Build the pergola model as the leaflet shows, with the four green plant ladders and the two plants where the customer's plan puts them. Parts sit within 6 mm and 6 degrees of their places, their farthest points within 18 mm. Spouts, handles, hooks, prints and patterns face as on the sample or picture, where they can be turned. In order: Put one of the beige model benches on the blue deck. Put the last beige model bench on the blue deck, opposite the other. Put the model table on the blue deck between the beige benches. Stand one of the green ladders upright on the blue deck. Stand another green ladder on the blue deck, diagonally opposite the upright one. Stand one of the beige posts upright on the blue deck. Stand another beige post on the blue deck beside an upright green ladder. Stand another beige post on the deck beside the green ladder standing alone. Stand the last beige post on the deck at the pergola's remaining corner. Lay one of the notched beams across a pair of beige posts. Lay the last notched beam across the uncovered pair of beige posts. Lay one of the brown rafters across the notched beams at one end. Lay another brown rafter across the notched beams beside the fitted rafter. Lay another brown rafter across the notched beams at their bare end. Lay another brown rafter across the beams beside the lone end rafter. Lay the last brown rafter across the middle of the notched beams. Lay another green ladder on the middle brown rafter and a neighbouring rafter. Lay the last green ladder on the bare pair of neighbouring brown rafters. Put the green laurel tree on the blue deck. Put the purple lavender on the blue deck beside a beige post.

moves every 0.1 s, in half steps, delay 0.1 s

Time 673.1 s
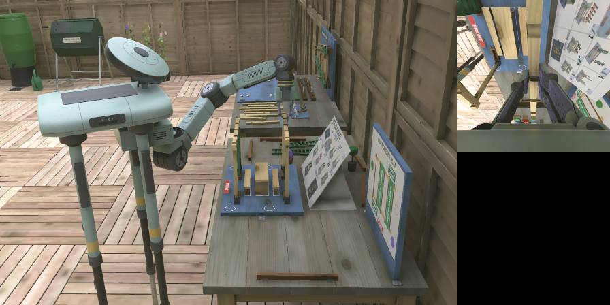C523 R552664702498596473600500494016e477643747

R500508500
R500506500
R500504500498500499500
R501502503
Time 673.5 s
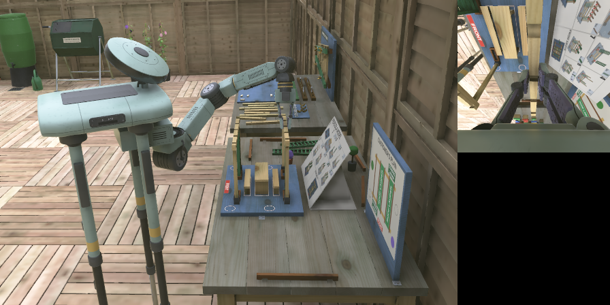C523 R552665702498596472600500494016e477644748

R500502504
R500502504
hold
R500502500502500501500
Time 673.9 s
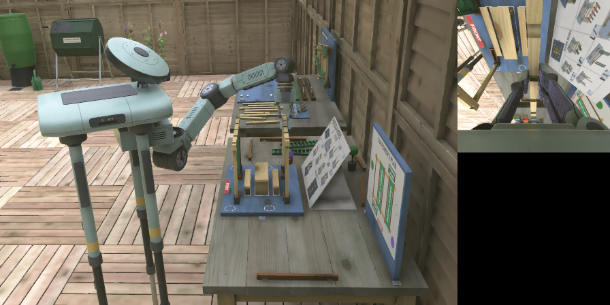C523 R552666703498596472600500494016e476645749

R500506500
R500506500503500499500
R500508500
R500508500
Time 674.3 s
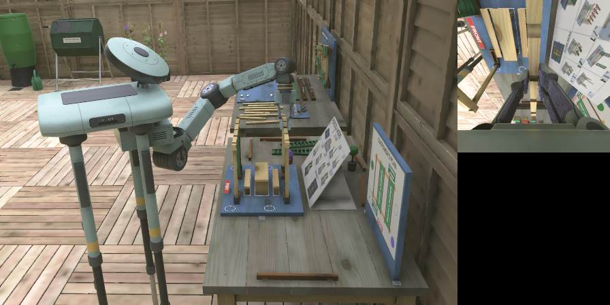C523 R552667703499596474600500494016e476645749

R501508498
R500508500
R500508500
R500510500
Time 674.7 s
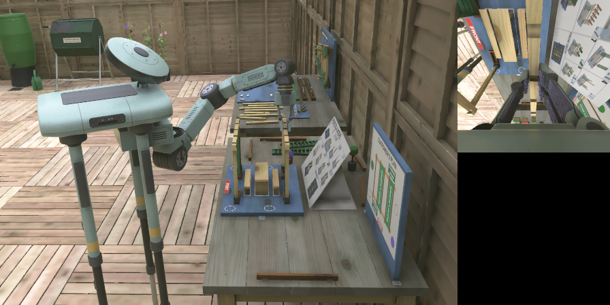C523 R552668703499597474600500494016e476645749

R500512500
hold
hold
R502506501
R501502503501498503500
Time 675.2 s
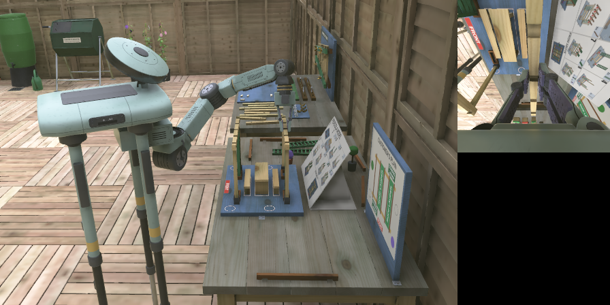C523 R552668703499597474600499494016e476645749

R501504503
R501506503
R502510501500500500500
R502512501
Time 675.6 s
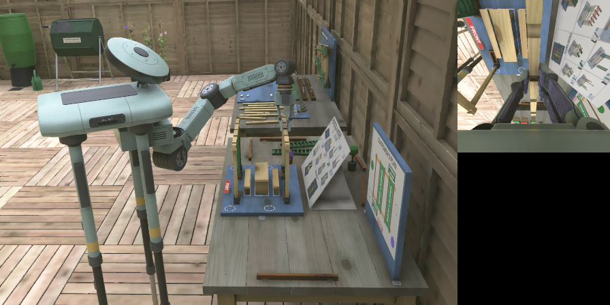C523 R552668703499597474600500495016e476645749

hold
hold
R500506500
R500502500502500501518
hold
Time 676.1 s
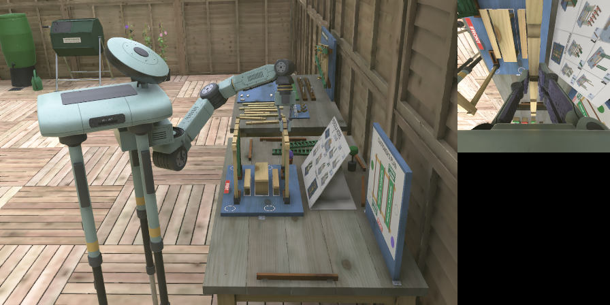C523 R552668703499597474600500494016e476645749

R500500500
hold
hold
hold
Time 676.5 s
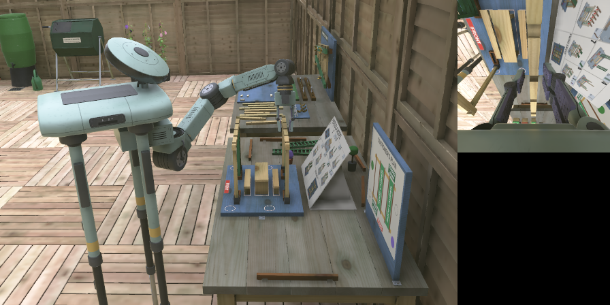C523 R552668703499597475600500494034e476645749

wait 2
R501492503
R500482504
R500468507
R500456507500500500466
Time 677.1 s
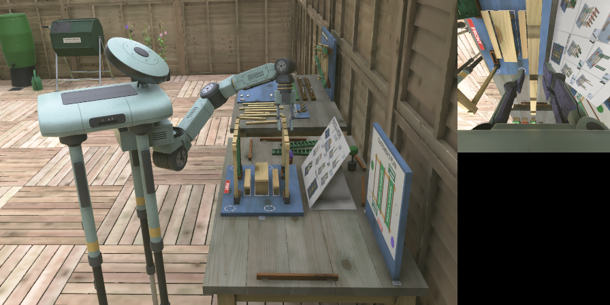C523 R552666704499597474600500495034e476644748

R501448505
R500446504
R499460502
R500476500
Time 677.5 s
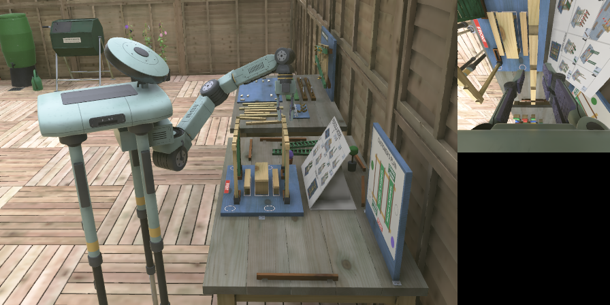C523 R552656705498597474600500495034e477640744

R500490500
hold
hold
hold
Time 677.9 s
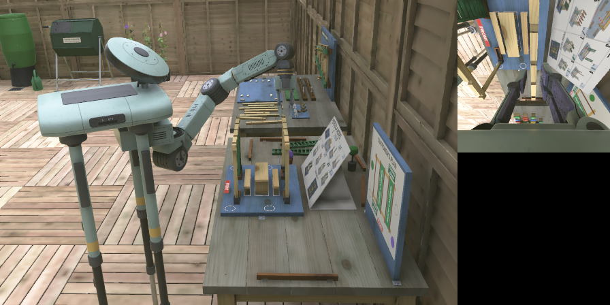C523 R552652705499597474600500495022e478638742

hold
R500500500
hold
hold
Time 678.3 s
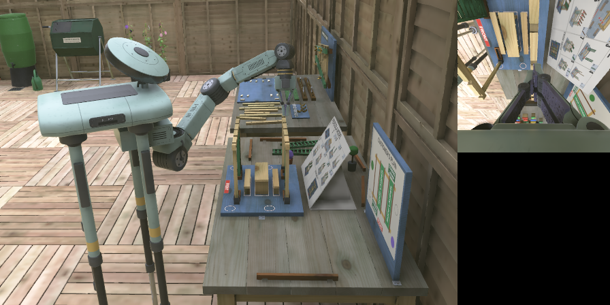C523 R552652705499597474600500495000e478638742

B500499500
B498496500
B496491500
B494487500
B492482500
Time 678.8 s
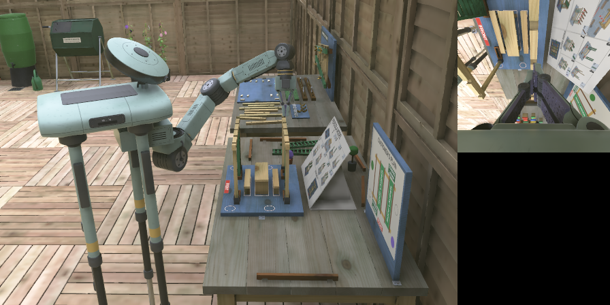C523 R552652704499597474600500495000e478638741

B490478500
B489475500
B487472500
B486469500
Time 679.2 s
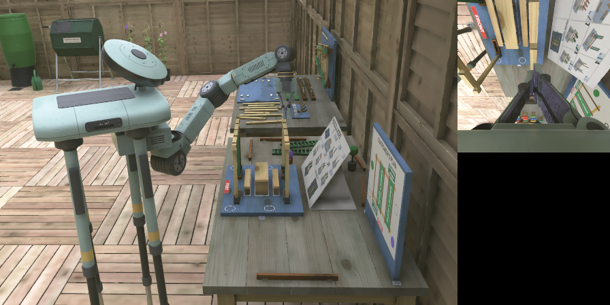C523 R552652693499597474600500495000e477638730

B484465500
B483463500
B482461500
B481459500
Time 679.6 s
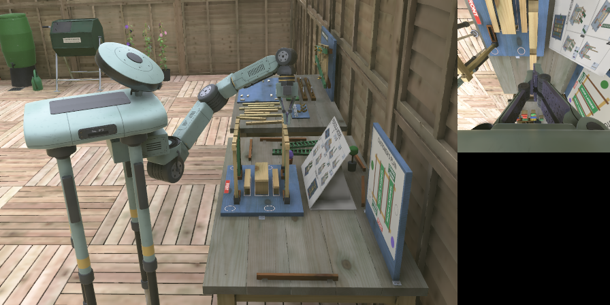C523 R551652677499597474600500495000e476638714

B481458500
B481457500
B480456501
B481458501
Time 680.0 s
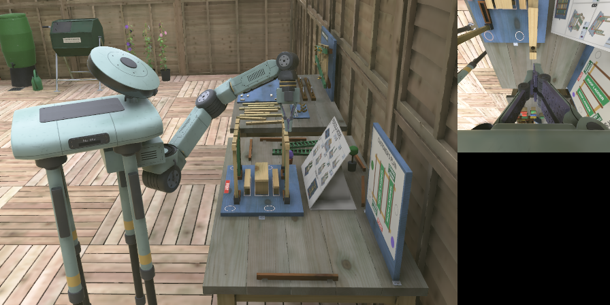C523 R550652656499597474600500495000e476638693

B481459500
B481459500
B482460500
B483463500
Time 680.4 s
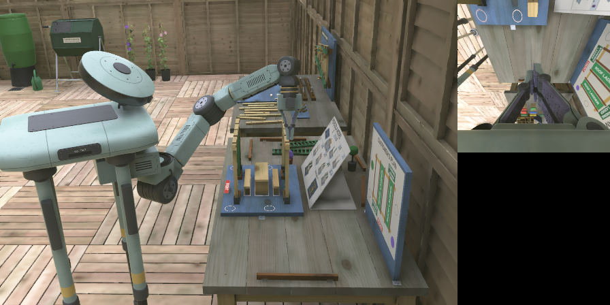C523 R549652636499597474600500495000e474638673

B484465500
B486468500
B487471500
B488475500
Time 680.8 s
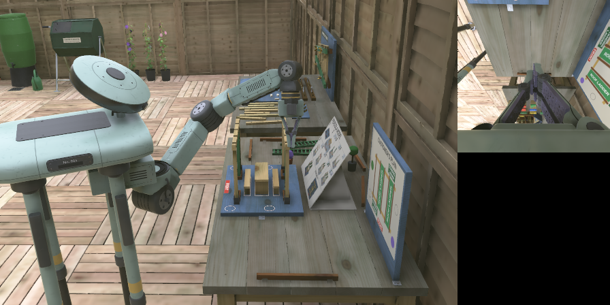C523 R548652619499597475600500495000e474638656

B490478500
B492482500
B494486500
B496491500
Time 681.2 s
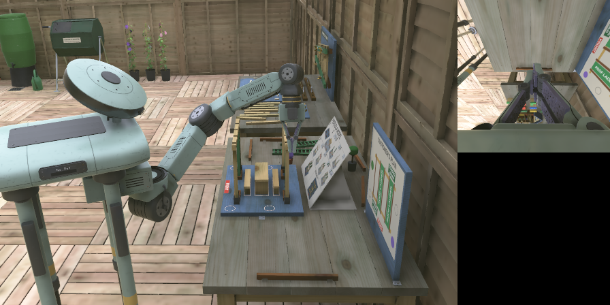C523 R548652608499597475600500495000e473638645

B498496500
hold
hold
hold
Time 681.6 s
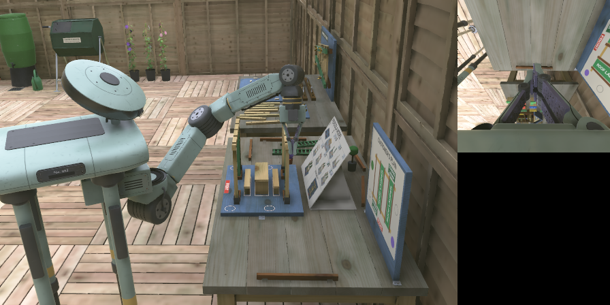C523 R548652605499597475600500495000e473638642

hold
R500510504503498499500
R499522511508494498500
R501540519515490497500
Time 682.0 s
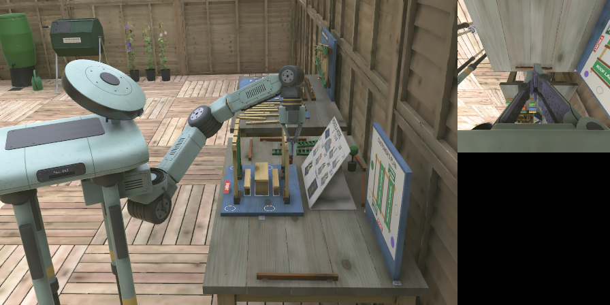C523 R548654606499597476600500496000e473638643

R502558524522486494500e480514523
R503568527526484492500e483524530
R506570529528484491500e484516523
R511572529533486491500e489512515
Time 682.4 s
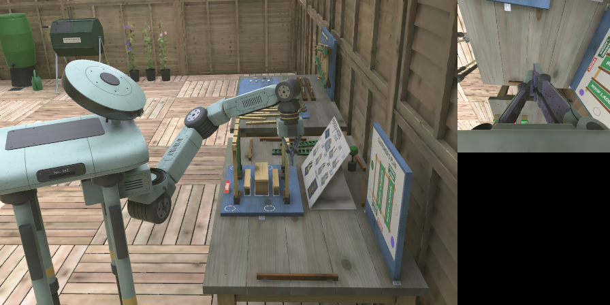C523 R548667611506600493600494506000e469641647

R515568527533488491500e505522512
R525562526533490491500e514518503
R534560524534494489500e516504493
R540556523534496489500e524508491
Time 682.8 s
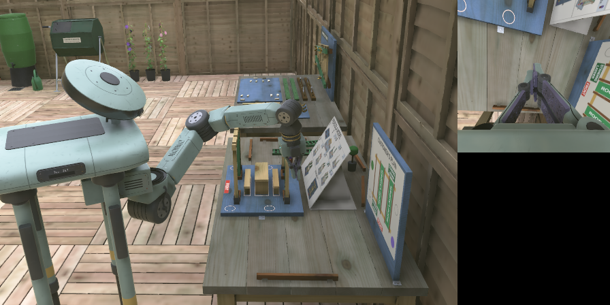C523 R553682617513597520598485512000e469645650

R546550524534498489500e537524491
R551548524535502490500e539524488
R549546523535504490500
R547538522534506489500
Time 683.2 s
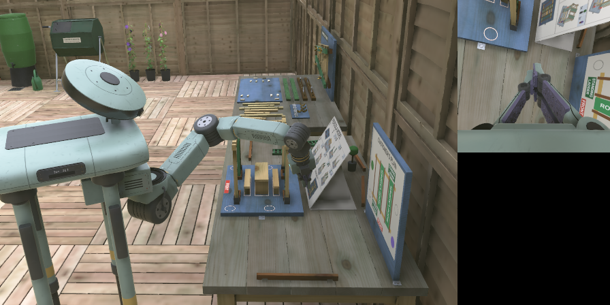C523 R563693623520588544597475507000e476648647

R547536522535508490500
R546534524535510490500e529520486
R544530520533512491500e528534495
R540528518532516493500e525528493
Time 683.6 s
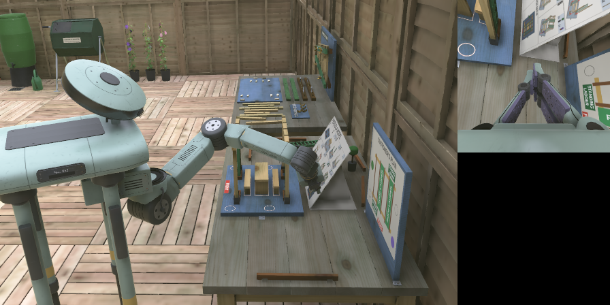C523 R573701628529572563594468493000e483651643

R539526516532518493500
R539526513532518493500
R537524507531520495500
R534526505530522496500
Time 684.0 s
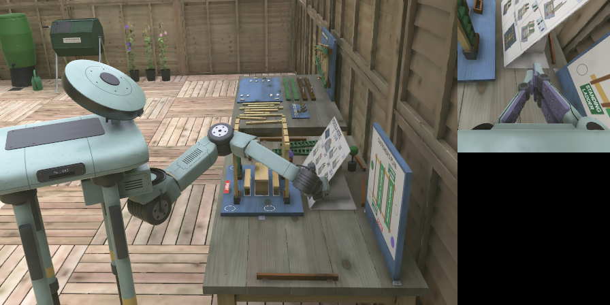C523 R582707631541553574591467473000e488655641

R533526503527522497500
R539526504527524497500
R548526509524524498500
R562528524522524499500
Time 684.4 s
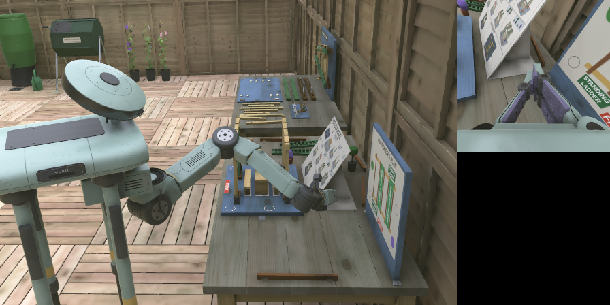C523 R591713631556536575583473451000e491658639

R576526541521522500500
R579522552516518500500e514526496
R570522554512516500500e513528498
R547528550507512500500e507528504
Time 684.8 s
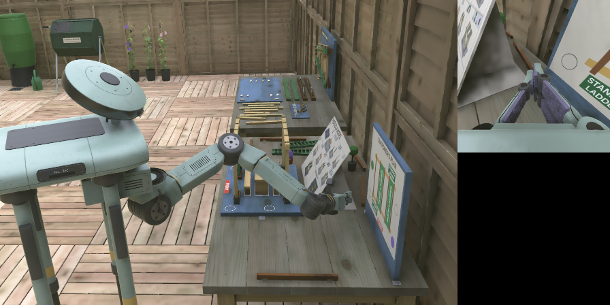C523 R607719641566526570575481437000e495664638

R526536543504506500500
R519524543e501514503
R523512548e504508498
R530504547e505510496
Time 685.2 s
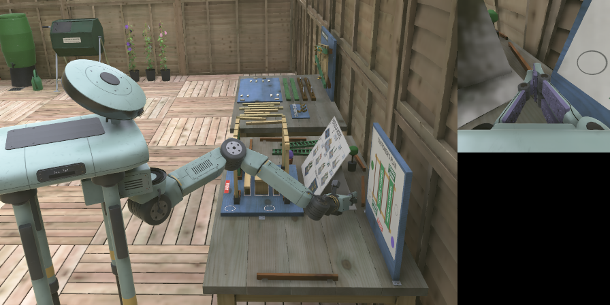C523 R614725651569523568572483433000e496669638

R534506540
R539506541
R536506537
R529506530
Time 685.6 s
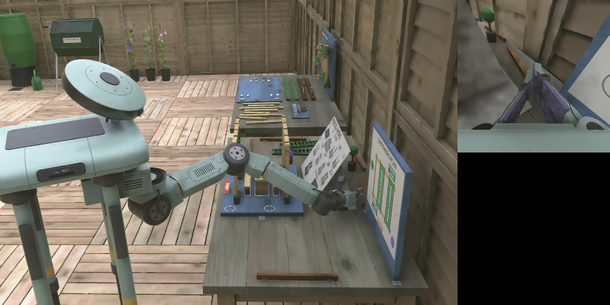C523 R622726660569523568572483433000e499673636

R519504523
R510502510
R504500505
hold
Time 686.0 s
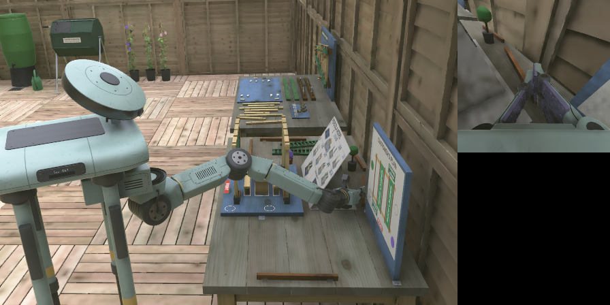C523 R626727664569524568572483433000e501678634

R502500501
hold
hold
hold
R500508500
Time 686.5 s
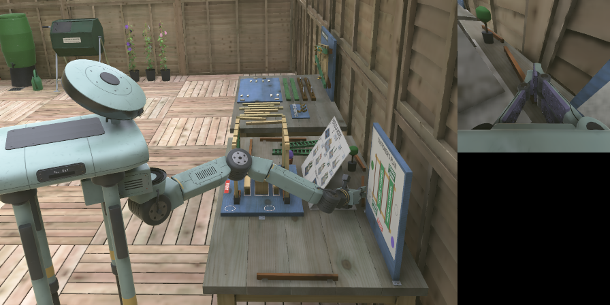C523 R626727664569524568572483433000e501678634

R502518501
R502522501
R500518500
R500512500500502500500
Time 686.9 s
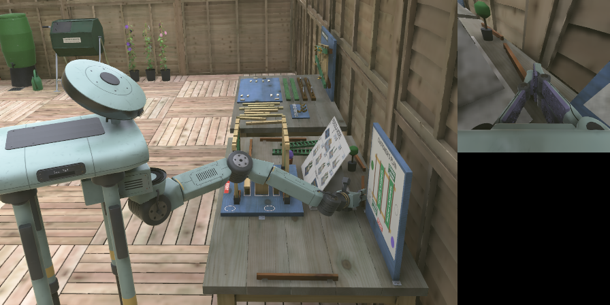C523 R626730664569524568572483433000e501680634

R498506499
R495504497
R493504492
R491504488
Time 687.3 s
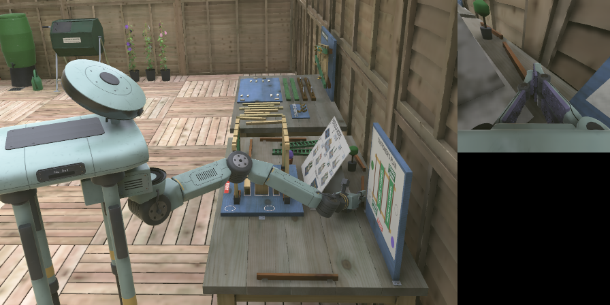C523 R625731663570523568572483432000e501681634

R487504486
R486504485e496486502
R488504481
R489504475
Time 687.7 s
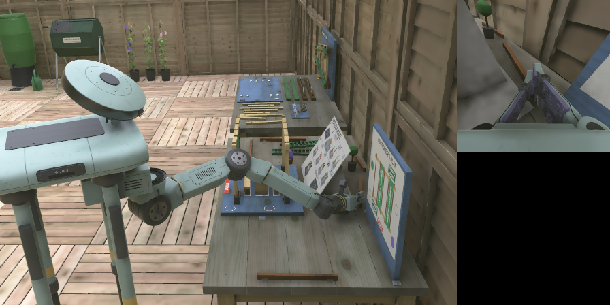C523 R623731661570523568572483432000e500678635

R489504471
R491504463
R491504456
R487504446
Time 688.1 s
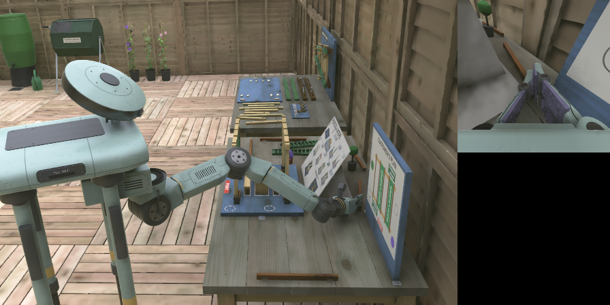C523 R620731654570523568572483432000e500677635

R485504438
R482504430495498504500e510486483
R481504425492498507500e512482479
R481504420487496511500
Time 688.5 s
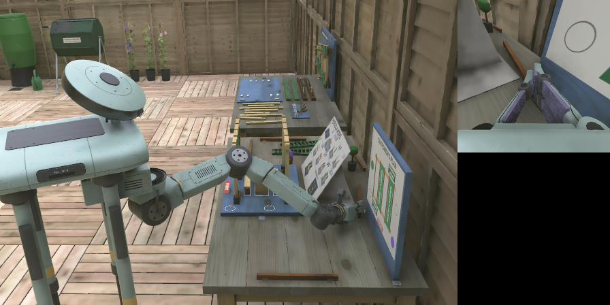C523 R617731640569525568572482433000e501675633

R480504417483494513500
R480504415479494516500
R480504415477494517500
R479506412476494518500
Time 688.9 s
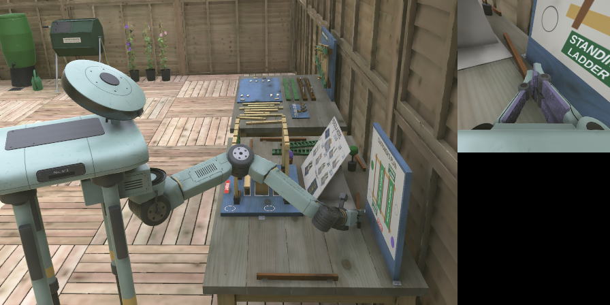C523 R612731623563540566577481438000e503671629

R479506412476492518500
R479506416474492517500e514494471
R478508421473494515500e512494475
R475508423476494514500
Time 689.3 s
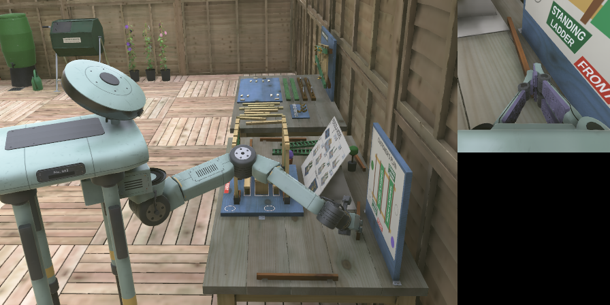C523 R607731605554560560582480446000e506670623

R471508430479494513500
R467508437482496511500
R466508443483498509500
R468508452486498508500
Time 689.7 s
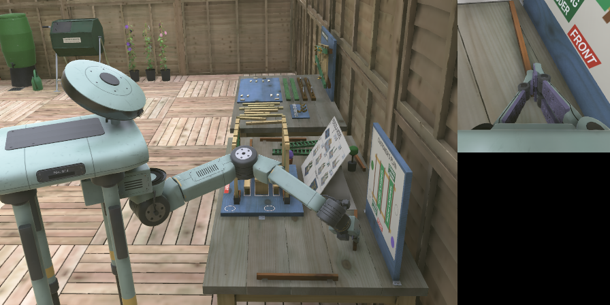C523 R601731591547571552585479452000e508669619

R473508459490498506500
R478508466493498505500
R484506475495498504500
R490496485
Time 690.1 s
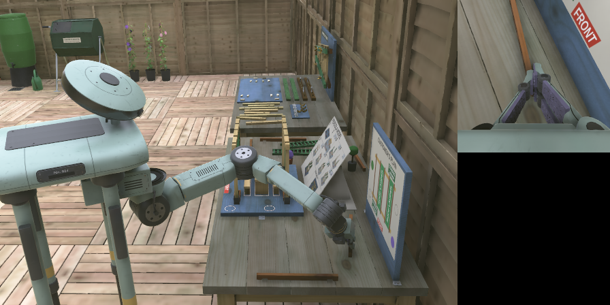C523 R595731583543576548587479455000e508669619

R497484494
R502462501496500502500
R503448506495498504536
R506456522490496513500
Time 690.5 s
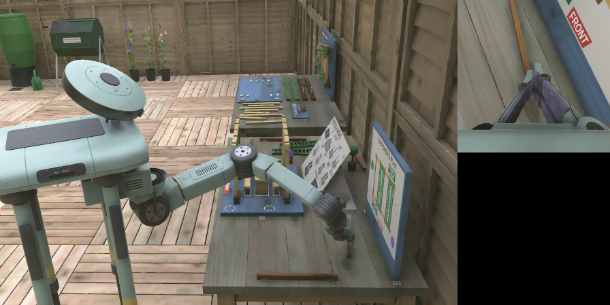C523 R595725582542578547587479456000e508667618

R512472535484494521500
R516486544482492524500
R517494547479490525500
R515498546478490522500
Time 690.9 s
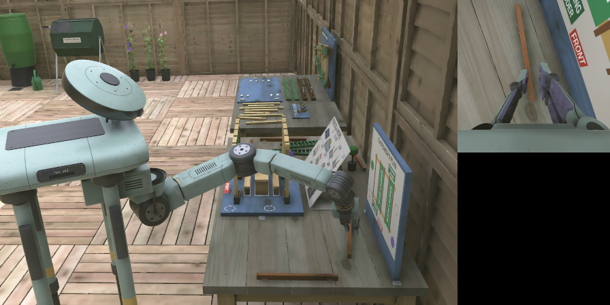C523 R598720590527588538592489463025e507666619

R517502547478490522500
R518506549482490520500
R519510552485492514500
R513514537492496507500
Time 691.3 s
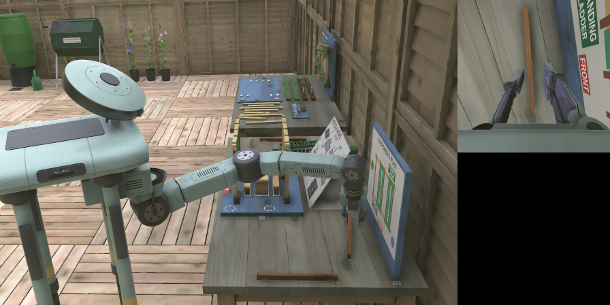C523 R602721601509596525596499471036e510670614

R507514520
R504512509
hold
hold
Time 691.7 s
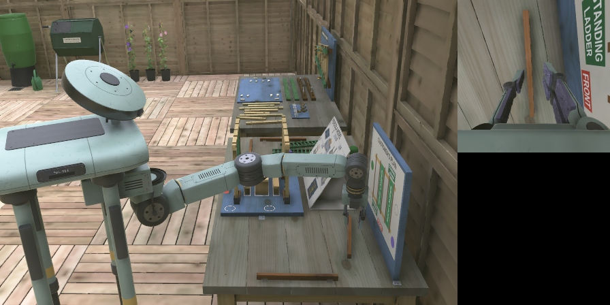C523 R603723605507597523596500472036e511672612

hold
hold
hold
R494512499500496500500
R488524498500494500500
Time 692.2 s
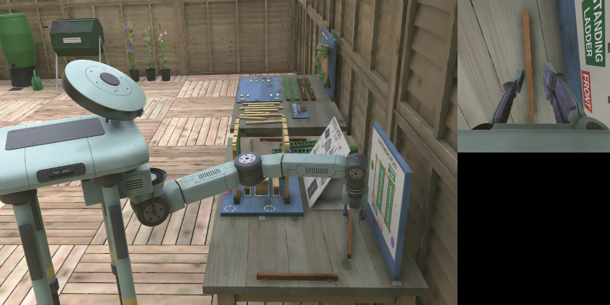C523 R603723605507597523596500472036e511673612

R486540497502494501500
R489548496500494500500
R494544499
R497528501500498500464
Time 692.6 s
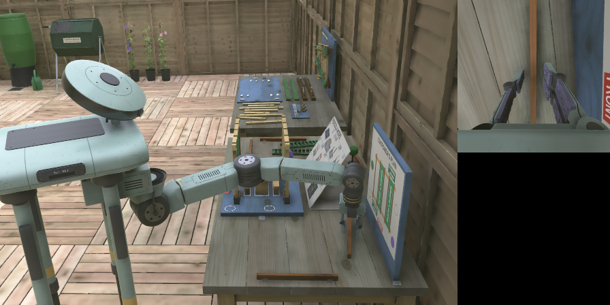C523 R600732604506597524597500477036e510676616

R500512500
R500504500
R500502500
hold
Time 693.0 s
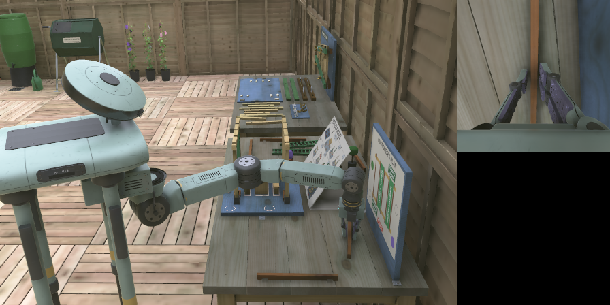C523 R600735604506597524597500477017e510677617

hold
R500488500
R500472500
R493446505500504500500
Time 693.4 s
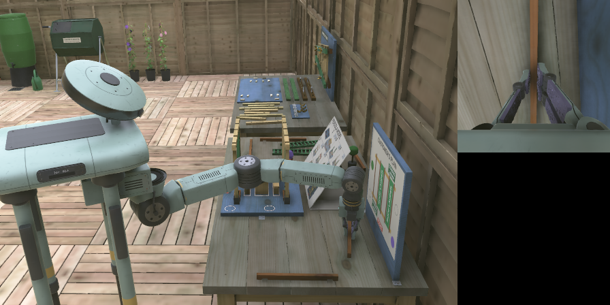C523 R600733604506597524597500477012e510677617

R484426512500510500500
R474416522499518502500
R463410529499528502500
R457410535500532500500
